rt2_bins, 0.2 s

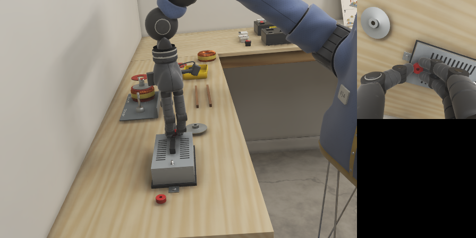R 658 5 74, 0 0 -100, -8 100 0, 9, tips 0 -17 176, 15 13 178, -15 15 178. Camera 746 914 494, -10 -91 -40, -98 15 -9

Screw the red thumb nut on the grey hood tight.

0 127 128 128 128 129 54 255 128 128 128 128 128 128 128 128 128
